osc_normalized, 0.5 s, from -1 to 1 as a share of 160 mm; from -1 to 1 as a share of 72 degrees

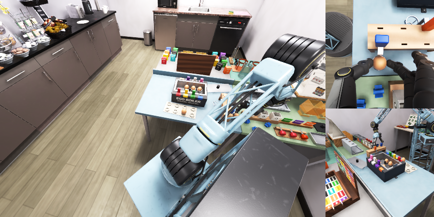R 42 -653 831, 39 21 -89, 54 -84 3, 33, tips 0 -29 175, 30 95 177, 0 28 177, -30 106 171. Camera -2 153 1583, 48 -41 -77, -65 -76 0

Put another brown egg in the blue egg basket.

[0.003, 0.001, -0.049, 0.000, 0.000, 0.000, 0.75, 0.000, 0.000, 0.000, 0.000, 0.000, 0.000, 0.000, 0.000, 0.000, 0.000, 0.000, 0.000]
